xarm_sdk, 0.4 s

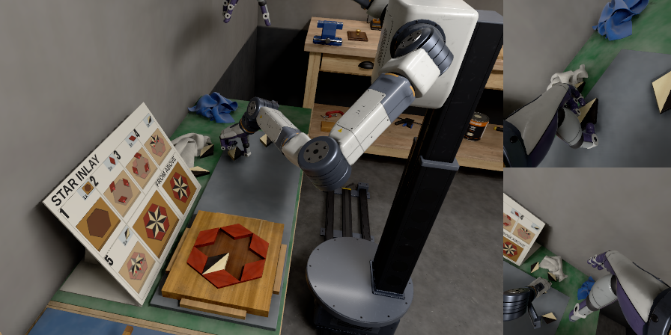R 516 70 443, 0 0 -100, 100 0 0, 96, tips 15 -12 123, 21 106 124, 4 106 125, -13 107 122, -28 104 102. L 534 115 24, -1 0 -100, -92 38 0, 23, tips 16 -20 107, 17 -73 108, 6 -44 71, -10 -40 63, -22 -40 57. Camera 305 1139 711, 13 -80 -58, -98 -19 4
right.set_servo_cartesian([516.1, 70.0, 443.3, -180.0, 0.0, 90.0])
right.set_gripper_position(850)
right.move_thumb(14.9, -11.9, 123.1)
right.move_index(21.1, 105.6, 124.2)
right.move_middle(3.9, 106.2, 125.3)
right.move_ring(-12.6, 106.7, 121.6)
right.move_little(-28.1, 104.4, 102.2)
left.set_servo_cartesian([533.5, 115.2, 24.1, 179.7, -0.2, -112.6])
left.set_gripper_position(207)
left.move_thumb(16.5, -19.7, 106.8)
left.move_index(16.7, -72.7, 107.9)
left.move_middle(6.5, -43.6, 71.1)
left.move_ring(-10.1, -40.2, 63.5)
left.move_little(-21.5, -39.6, 57.0)

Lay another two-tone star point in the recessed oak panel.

right.set_servo_cartesian([516.0, 70.0, 443.4, -180.0, 0.0, 90.0])
left.set_servo_cartesian([527.8, 177.9, 65.0, 179.4, 0.3, -97.0])
left.set_gripper_position(77)
left.move_thumb(16.4, -27.1, 104.5)
left.move_index(17.8, -65.0, 105.4)
left.move_middle(6.5, -43.6, 67.2)
left.move_ring(-10.1, -41.2, 60.0)
left.move_little(-21.1, -40.8, 54.1)
